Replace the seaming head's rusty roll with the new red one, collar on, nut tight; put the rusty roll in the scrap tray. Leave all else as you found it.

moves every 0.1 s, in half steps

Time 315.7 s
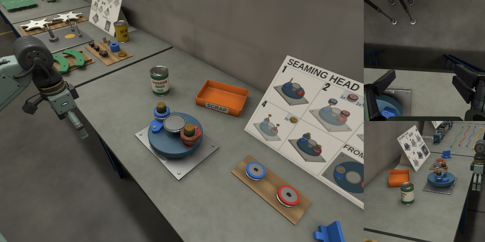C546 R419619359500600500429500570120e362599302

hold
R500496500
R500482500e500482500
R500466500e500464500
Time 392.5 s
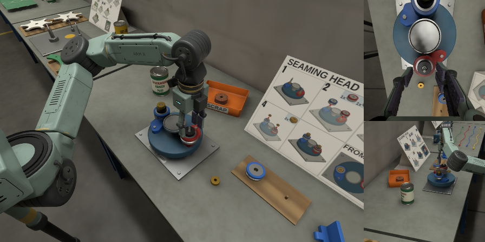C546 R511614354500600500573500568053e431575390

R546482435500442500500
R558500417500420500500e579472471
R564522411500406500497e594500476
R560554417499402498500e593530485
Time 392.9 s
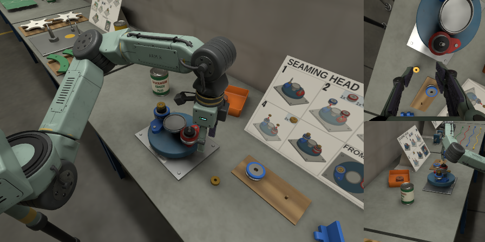C546 R522614338499600500528500596053e447570384

R550578429499400498500e574528486
R532590455499408498500e549538498
R516588475499424498500e531548507
R506572489499452498500e514540509
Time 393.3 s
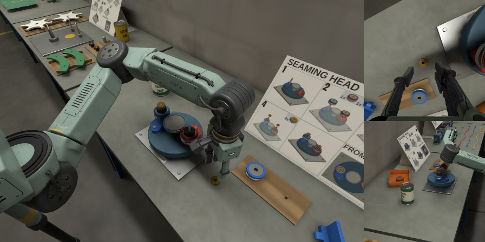C546 R530631327499600501464499593050e460578383

R503546497499480498500e502520506
R500520500
hold
hold
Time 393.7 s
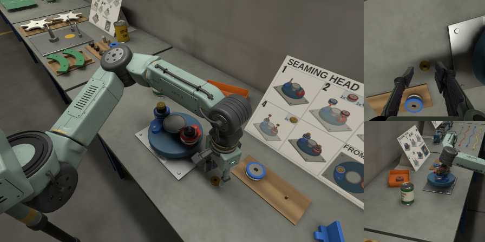C546 R530637327500600500456500590050e460580384

R500500500500500500500
hold
hold
R499512503
R499524503
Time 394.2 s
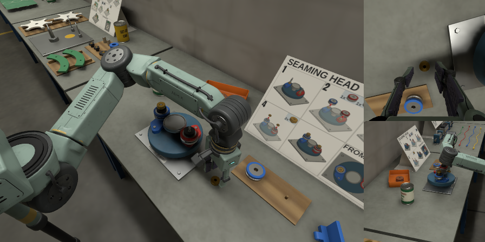C546 R530639327500600500456500590050e460581384

R498532501
R500534500
R500528500
R500522500
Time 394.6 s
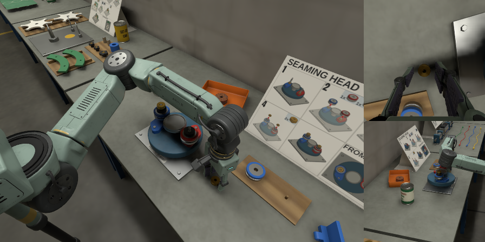C546 R530645327500600500456500590050e461584385

hold
hold
hold
R500500500500500500467
hold
